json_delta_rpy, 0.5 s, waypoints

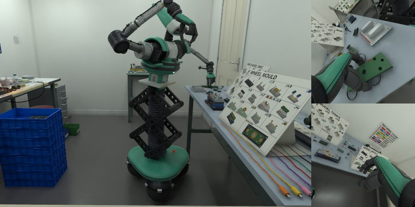R 334 -345 1202, 1 0 -100, 97 26 1, 24, tips 15 27 125, 23 66 126, 6 67 125, -10 40 66, -21 39 59. L 232 572 815, 3 -1 -100, -40 92 -2, 69, tips 15 -4 124, 24 -87 125, 6 -88 125, -10 -40 66, -22 -39 59. Base. Camera 743 -1418 1164, -47 84 -26, 87 49 2

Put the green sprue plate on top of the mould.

{"right": {"position": {"x": 0.5, "y": 0.7, "z": -0.1}, "thumb": {"thumb_x": 0.1, "thumb_y": -0.3, "thumb_z": 0.0}, "index": {"index_x": 0.0, "index_y": 0.1, "index_z": 0.0}, "middle": {"middle_x": 0.0, "middle_y": -0.8, "middle_z": 0.1}, "ring": {"ring_x": 0.0, "ring_y": 0.0, "ring_z": -0.2}, "little": {"little_x": 0.0, "little_y": -0.5, "little_z": -0.1}}, "left": {"position": {"x": -0.2, "y": -0.4, "z": -2.4}, "rotation": {"roll": -0.3, "pitch": 0.1, "yaw": 0.0}, "grip": 0.48, "thumb": {"thumb_x": 0.0, "thumb_y": -6.2, "thumb_z": -0.1}, "index": {"index_x": 0.0, "index_y": 7.3, "index_z": 0.5}, "middle": {"middle_x": 0.5, "middle_y": 7.0, "middle_z": 0.1}, "ring": {"ring_x": 0.0, "ring_y": 0.1, "ring_z": 0.0}, "little": {"little_x": 0.2, "little_y": 0.0, "little_z": 0.1}}, "base": {"forward": 0.1, "left": 0.0, "turn_left": 0.0}}
